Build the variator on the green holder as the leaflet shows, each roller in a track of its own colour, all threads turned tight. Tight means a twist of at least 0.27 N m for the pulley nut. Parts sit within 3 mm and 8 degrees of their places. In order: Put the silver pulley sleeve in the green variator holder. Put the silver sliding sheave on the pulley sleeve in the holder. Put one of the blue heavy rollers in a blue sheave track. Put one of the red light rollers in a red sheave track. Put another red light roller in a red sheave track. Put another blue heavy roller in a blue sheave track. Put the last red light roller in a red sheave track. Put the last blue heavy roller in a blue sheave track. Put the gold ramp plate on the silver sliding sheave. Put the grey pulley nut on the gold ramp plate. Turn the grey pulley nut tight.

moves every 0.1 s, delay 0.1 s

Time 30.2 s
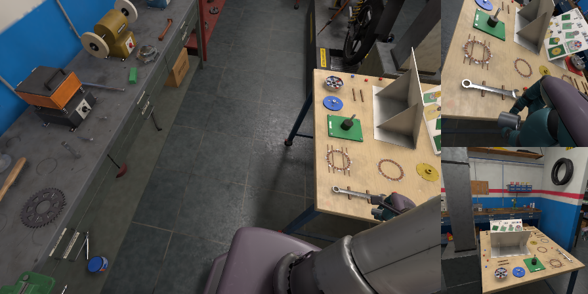C558 R629676294500600500561500579010t515529624i515563626m507545563r490543556l478542551e586541266

B519525477
B522529473
B524532470
B527535467
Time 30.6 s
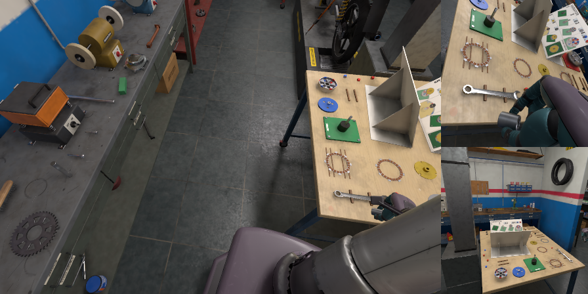C558 R629675294500600501561500579010t515529624i515563626m507545563r490543556l478542551e587541266

B529538465
B532541463
B533543460
B535545457
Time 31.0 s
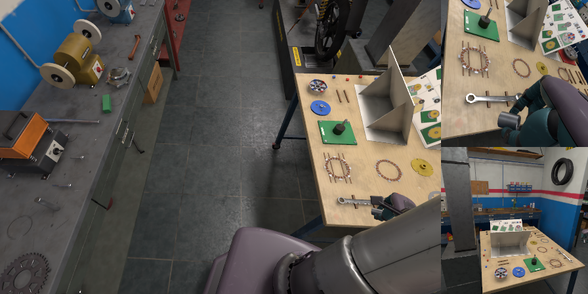C558 R629675294500600501561500579010t515529624i515563626m507545563r490543556l478542551e587541265

B538547455
B540550453
B541552451
B542554450
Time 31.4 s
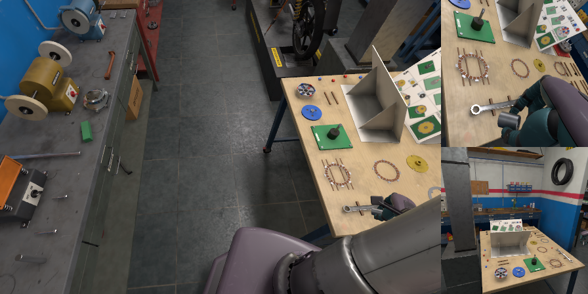C558 R629675294500600500561500579010t515529624i515563626m507545563r490543556l478542551e587541265

B544555448
B546557447
B547558445
B547559444
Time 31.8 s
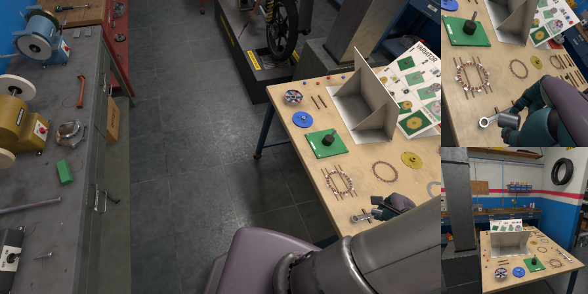C558 R629675294500600501561500579010t515529624i515563626m507545563r490543556l478542551e588541265

B548560443
B549560443
B549561443
B549561442
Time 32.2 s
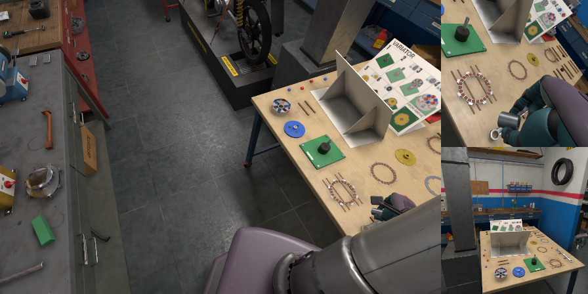C558 R629675294500600501561500579010t515529624i515563626m507545563r490543556l478542551e588541264

B549561442
B549561442
B549561443
B549560443
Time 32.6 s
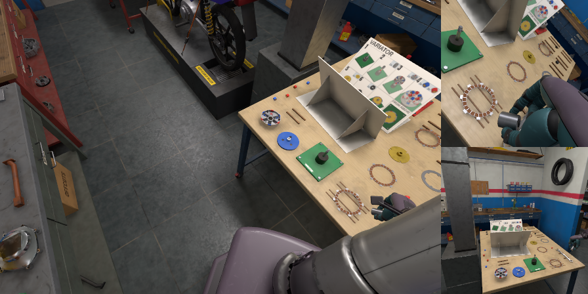C558 R629675294500600500561500579010t515529624i515563626m507545563r490543556l478542551e588541264

B548559444
B547558444
B546558445
B545556447
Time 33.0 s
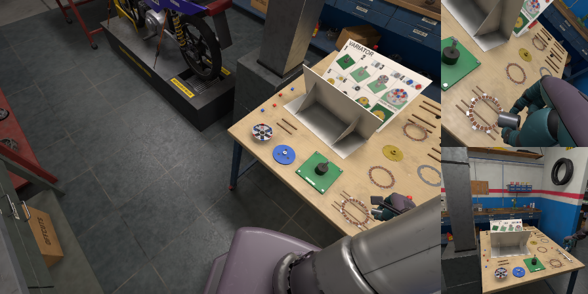C558 R629675293500600500561500579010t515529624i515563626m507545563r490543556l478542551e588541264

B543555449
B542553450
B540551452
B539549454
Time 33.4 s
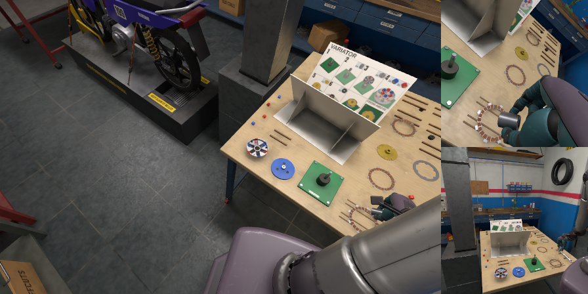C558 R629675293500600500561500579010t515529624i515563626m507545563r490543556l478542551e588541265

B537547456
B535544458
B532542461
B530539464
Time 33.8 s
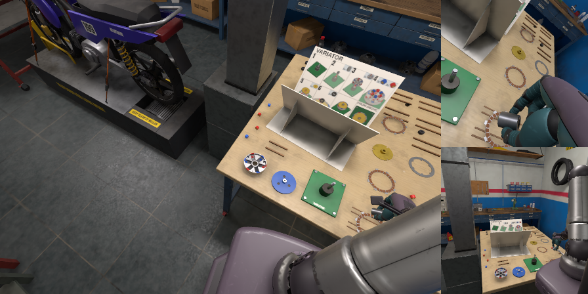C558 R629675293500600500561500579010t515529624i515563626m507545563r490543556l478542551e587541265

B528537466
B526534469
B523531471
B521527475
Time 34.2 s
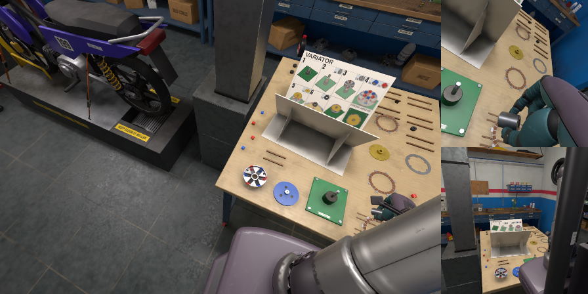C558 R629675293500600500561500579010t515529624i515563626m507545563r490543556l478542551e587541265

B518524478
B516520481
B513517484
B510514487
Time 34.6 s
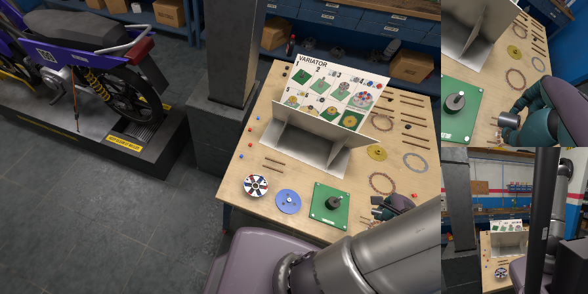C558 R629675293500600500561500579010t515529624i515563626m507545563r490543556l478542551e587541266

B507510491
B505506494
hold
hold
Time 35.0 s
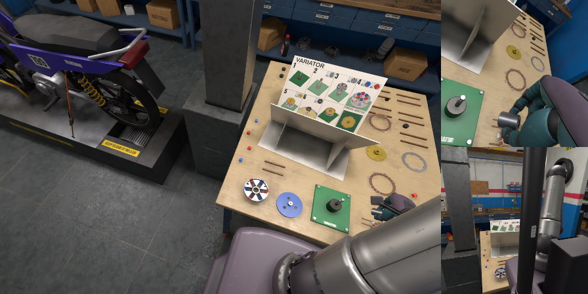C558 R629675293500600500561500579010t515529624i515563626m507545563r490543556l478542551e586541266

hold
hold
hold
R502501501499498498500
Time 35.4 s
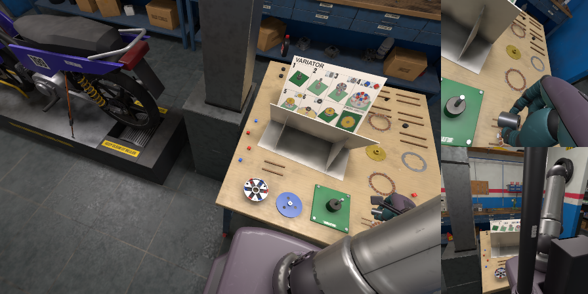C558 R629675293500600500561500579010t515529624i515563626m507545563r490543556l478542551e586541267

R505503503497495496500
R511509508495490492500
R517515513492484487500
R524522519491479482500
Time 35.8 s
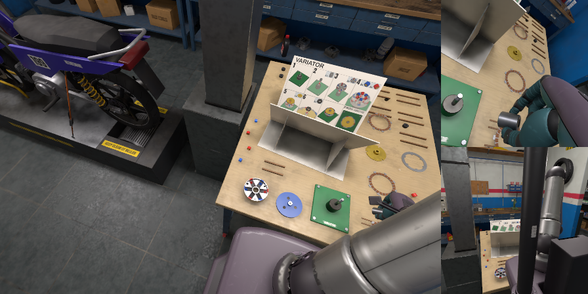C558 R632677295505600497556500583010t515529624i515563626m507545563r490543556l478542551e587542269

R529529522490475479500
R534535525490473476500
R536541525491473474500
R538545526493472473500
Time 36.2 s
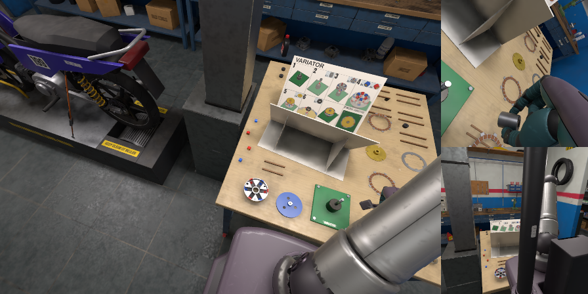C558 R642686302528596491532499595010t515529624i515563626m507545563r490543556l478542551e592551282

R538549525495472472500
R538552524497472472500
R537555523499472473500
R534555520501475475500
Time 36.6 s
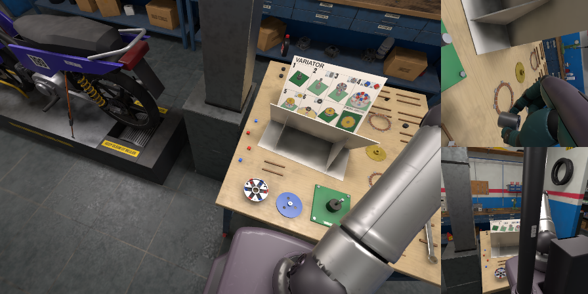C558 R655701310556583498503500600010t515529624i515563626m507545563r490543556l478542551e599572298

R529553517502478478500
R520549511503483484500
R513543507502489489500
R506534503502494494500
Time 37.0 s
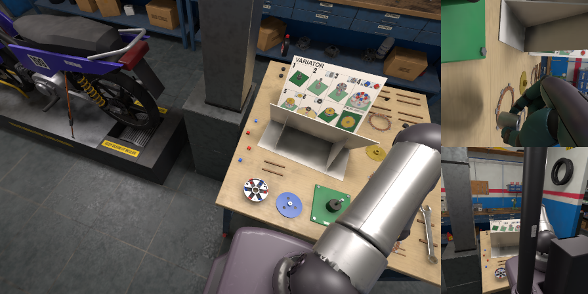C558 R664717316571569514480501598010t515529624i515563626m507545563r490543556l478542551e607596305

R502526501501497497500
R500517500
R499511500t500508498i501491498
Rt500503499i500497499
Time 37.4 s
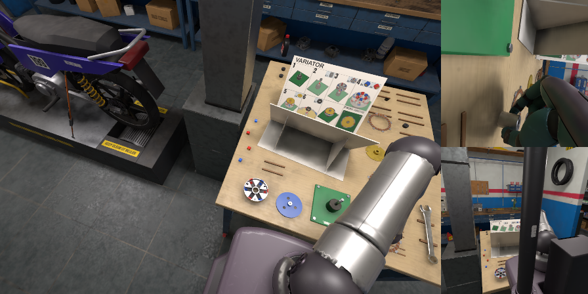C558 R666725317573566518476501597010t515529624i515563626m507545563r490543556l478542551e610608305

Rt500499500i500501500
Rt501497500i500503500
Rt501495500i500505500
Rt500494500i500506500m500498503r500498504l500498504
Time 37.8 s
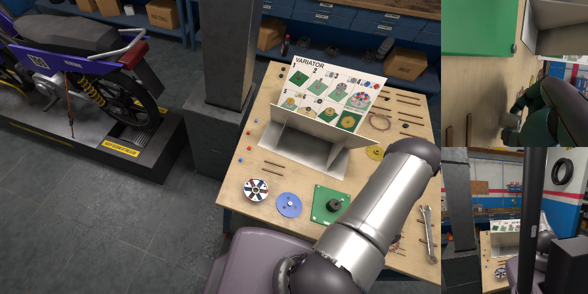C558 R666726317573566518476501597014t515527624i515565626m507545563r490543556l478542551e610609305

R500499499t500497500m500500506r500499503l500499503
Ri500502500m499500506r500498506l501498505
Rt500499500i500502500m499500506r500500504l501499503
Rm500499504r500500504
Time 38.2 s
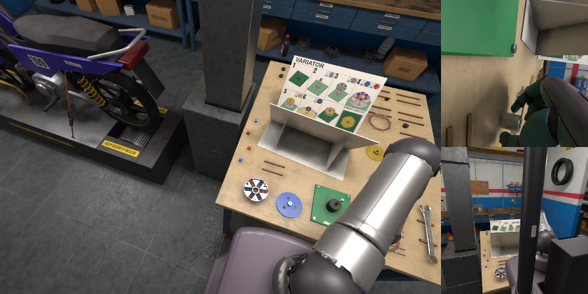C558 R666726317573566518476501597020t515523624i515571626m506544569r490541561l478540555e610609305

Rm500499504r500500502l500500502
Rm500500502r500500502
Rm500500502r500500502l500500502
hold
Rr500499501l501500501
Rr500499501l501500501
hold
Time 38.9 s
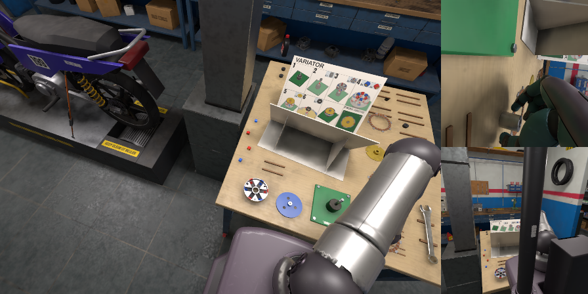C558 R666726317573566518476501597021t515522624i515572626m506543574r490540566l479539559e610609305

hold
R499496499
R499492499
R499484500500501501500
R500478500500503503500i500498499
R500474500499507507500t500501500i500498500
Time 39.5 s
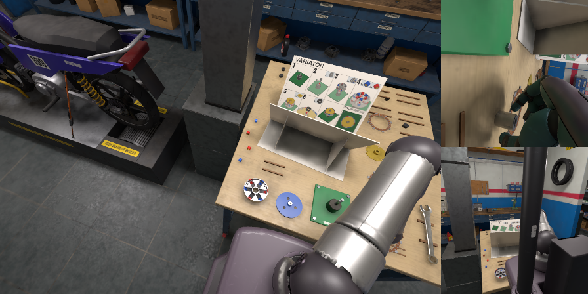C558 R666723317573566517476501597021t515522624i515572626m506543574r490540566l479539559e610607305

R501474501498511512500i500499500
R501476501498516517500
R503480502498520522500
R503484501499523525500
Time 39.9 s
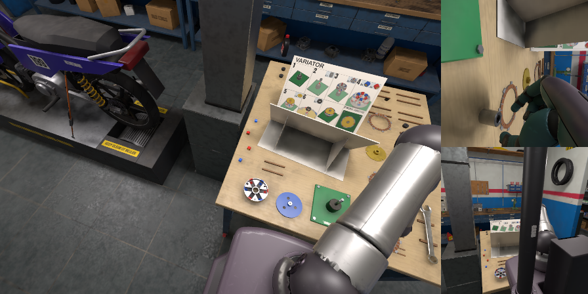C558 R666716317565575508488500599020t515523624i515571625m506543574r490540566l479539559e608597304

R504486501500524527500
R504488501502524527500
R505488500504525527500
R506490500506525527500
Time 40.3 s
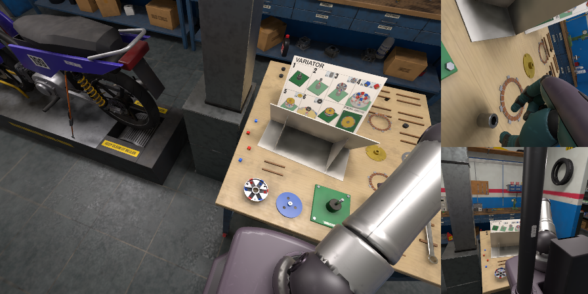C558 R666713317541591495513500599020t515523624i515571625m506543574r490540566l479539559e609585298

R506491499507525526500
R506493499508523524500
R505494499508521521500
R503496498507516516500
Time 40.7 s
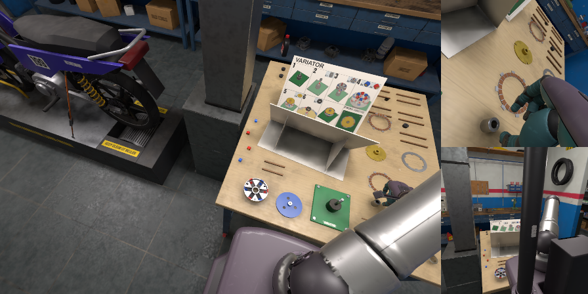C558 R667711317513599495539500592020t515523624i515571625m506543574r490540566l479539559e615580286

R502497499506512511500
R500498499
hold
hold
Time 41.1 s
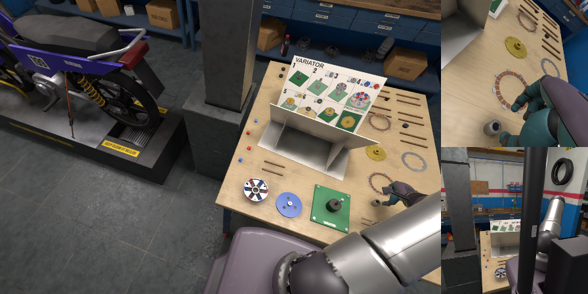C558 R667711317501600500550500587020t515523624i515571625m506543574r490540566l479539559e619580279

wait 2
R499504499
R499509499
R499518499500500501500
R499526498
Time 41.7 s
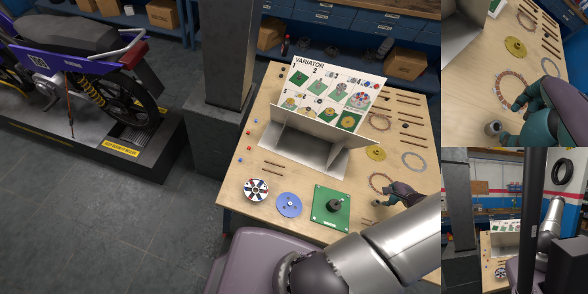C558 R667712317500600500550500586020t515523624i515571625m506543574r490540566l479539559e619581279

R499529498
R499529499t500504500i500495500
R499522499
R499515500t500504500i500495500
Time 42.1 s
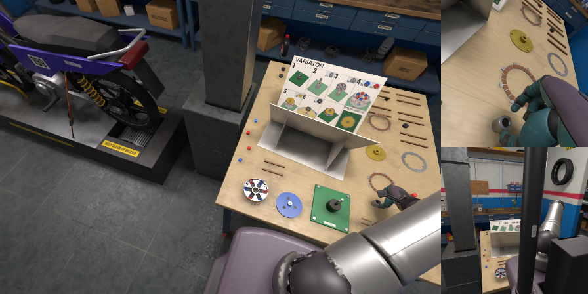C558 R667720317499600500550501586018t515524624i515570626m506543574r490540566l479539559e622588280

Rt500504500i500495500
R499503499i500495500
Rt499501500i500494500
Rt500503499i501496499
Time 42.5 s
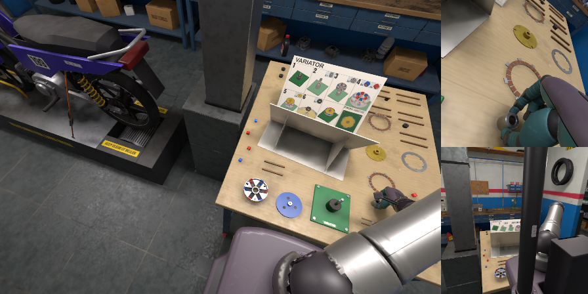C558 R667724317499600500550500586011t516528624i515564626m506543574r490540566l479539559e623591280

Rt500508498i501492497m500500497r500500498l500500498
Rt501513496i502488495r500500497
Rm500500497r500500497l501500497
Rt501513497m500500497r500500497
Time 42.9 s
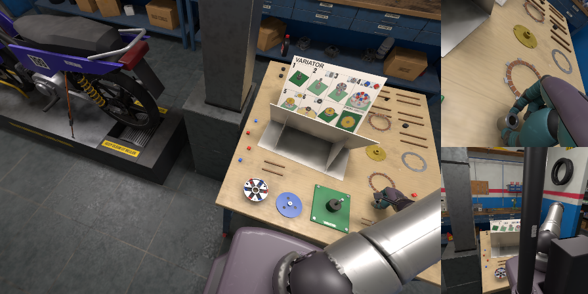C558 R667724317499600500550500586010t515528624i515562625m506543572r490540564l479539558e623592280

Rm500500497r500500497l501501498
R499497500m500500497r500500497l500500498
R499493500
R497486500m500500497r500501497l500500498
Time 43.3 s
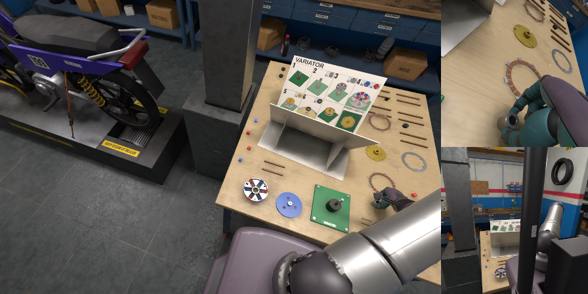C558 R667724317499600500550500586009t515529624i516562625m507544569r490540561l479540555e623592280

R493479499
R484471498m500500497r500501497l500501498
R473466498500501500500
R458463497m500501498r500501498l500501499
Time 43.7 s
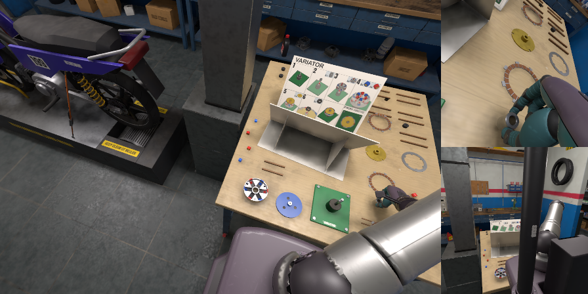C558 R665719317499600500550500586009t515529624i516562625m507544565r490541558l479540553e621587280

R446463496500502500500
R438462495500502500500
R435461495500502500500i502488497m500501499r499502499l500501499
R434461495500503500500
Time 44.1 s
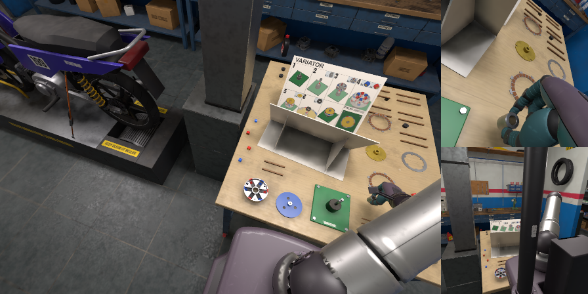C558 R651708316500600500552500585010t515529624i516562625m507545564r490542556l478541552e612573283

R434462495500503501500
R438467495499504501500e451463511
R444474496
R455483497499503501500
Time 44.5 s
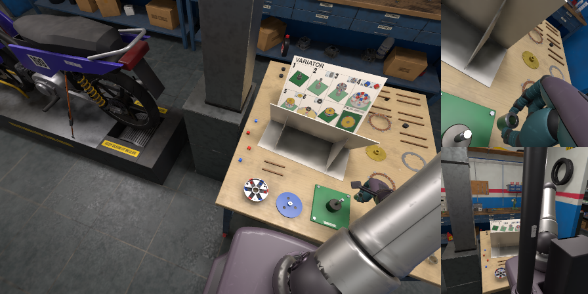C558 R631696315500600500555500584010t515529624i516563626m507545563r490543555l478542551e598559287

R467491498
R481496498500502500500
hold
hold
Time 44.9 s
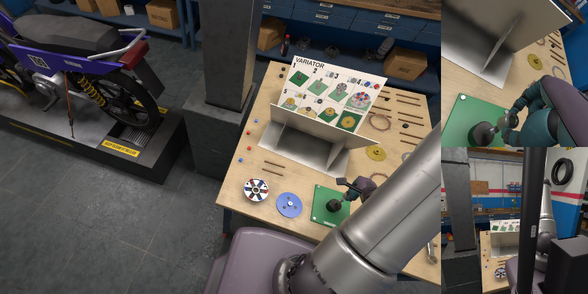C558 R620692314499600499557501582010t515529624i516563626m507545563r490543555l478542551e589554289

hold
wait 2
R500501499t502512497
hold
R500503498
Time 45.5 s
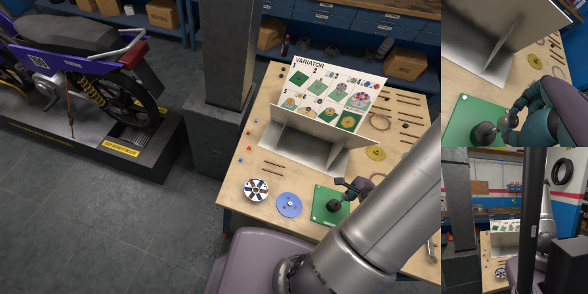C558 R619692314499600500557501582010t515529624i516563626m507545563r490543555l478542551e588554290

R501505497501500501500
R501507496
R502507496
R501506496
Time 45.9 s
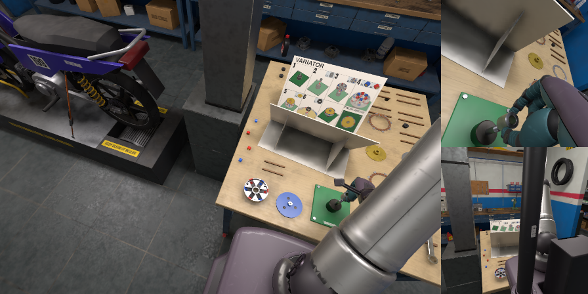C558 R619693314499600500557501582010t516529624i516563626m507545563r490543555l478542551e590556290

R501504497501499500500
hold
hold
hold
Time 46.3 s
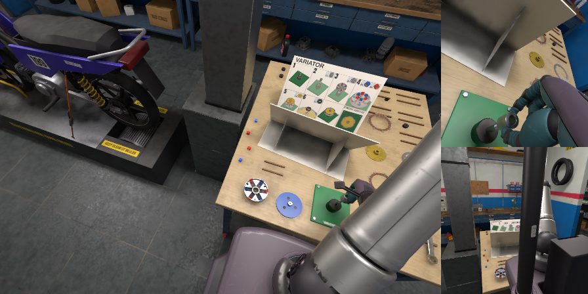C558 R620695313498600501557500582010t516529624i516563626m507545563r490543555l478542551e592557291

hold
R500500499
R500503499
R500505499
R500507499
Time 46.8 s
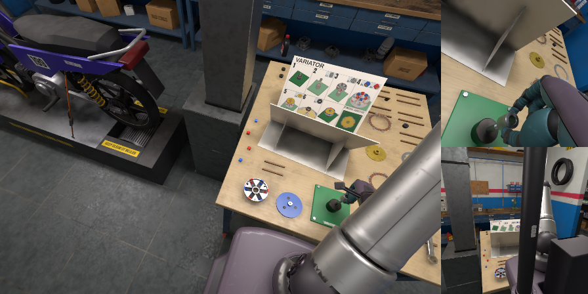C558 R620696313498600501557500582010t516529624i516563626m507545563r490543555l478542551e592558291

R499507499
R499507499
R499507499
R500507499
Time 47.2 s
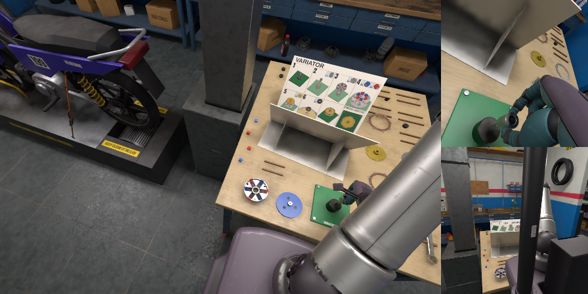C558 R620698313498600501557500582010t516529624i516563626m507545563r490543555l478542551e593560293

R500507499
R500507499
R499508499
R499508499
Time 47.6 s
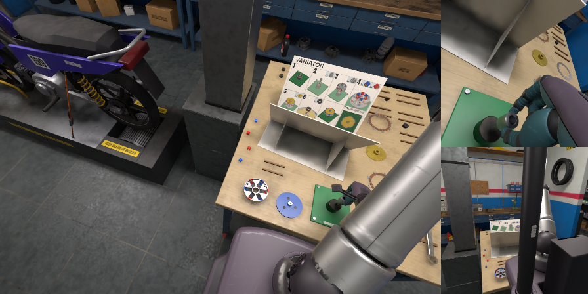C558 R620701313498600501557500582010t516529624i516563626m507545563r490543555l478542551e595562294

R500507499
R500507499
R500507499
R500507499
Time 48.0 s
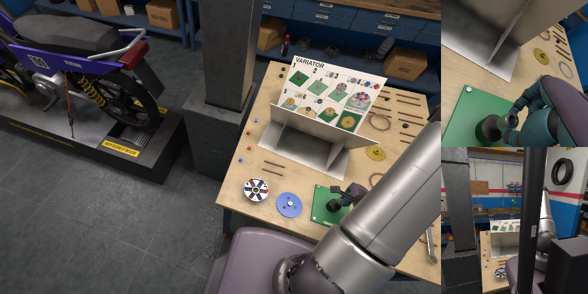C558 R620703313498600501557500582010t516529624i516563626m507545563r490543555l478542551e596565296

R499507499
R499508499
R499508499
R500507499
